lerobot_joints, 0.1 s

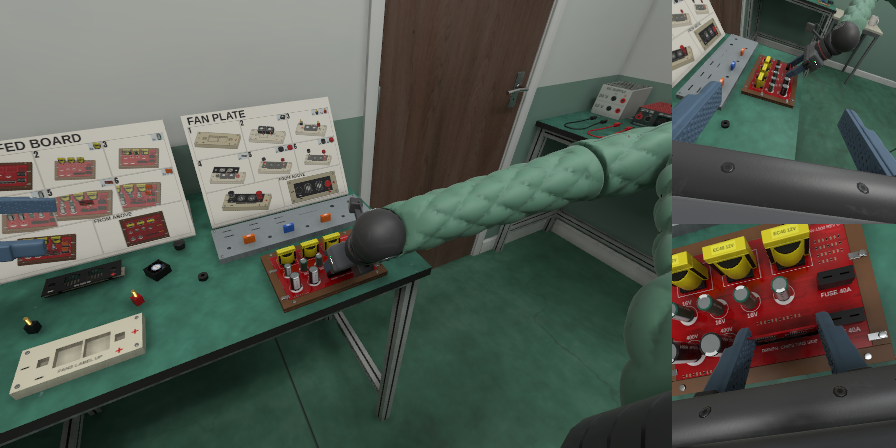R joints 104 69 -121 141 -140 68 86, 606 -288 48, 61 0 -79, 0 -100 0, 59. L joints 44 58 -31 124 123 -54 143, 635 161 279, 6 -96 -27, -100 -7 4, 110. Torso joints 609. Base. Camera 139 -39 543, 72 -36 -59, -45 -90 0
{"right_j1.pos": 103.8, "right_j2.pos": 68.7, "right_j3.pos": -120.9, "right_j4.pos": 141.3, "right_j5.pos": -140.5, "right_j6.pos": 67.8, "right_j7.pos": 85.7, "right_grip.pos": 53, "left_j1.pos": 44.2, "left_j2.pos": 57.7, "left_j3.pos": -31.1, "left_j4.pos": 123.7, "left_j5.pos": 122.7, "left_j6.pos": -54.3, "left_j7.pos": 142.8, "left_grip.pos": 100, "t1.pos": 608.8, "forward.pos": 0.0, "left.pos": 0.0, "turn_left.pos": 0.0}

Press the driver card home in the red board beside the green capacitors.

{"right_j1.pos": 103.8, "right_j2.pos": 68.9, "right_j3.pos": -120.7, "right_j4.pos": 141.4, "right_j5.pos": -140.5, "right_j6.pos": 67.6, "right_j7.pos": 85.9, "right_grip.pos": 45, "left_j1.pos": 44.1, "left_j2.pos": 57.7, "left_j3.pos": -31.1, "left_j4.pos": 123.7, "left_j5.pos": 122.7, "left_j6.pos": -54.2, "left_j7.pos": 142.8, "left_grip.pos": 100, "t1.pos": 609.6, "forward.pos": 0.1, "left.pos": 0.0, "turn_left.pos": 0.0}
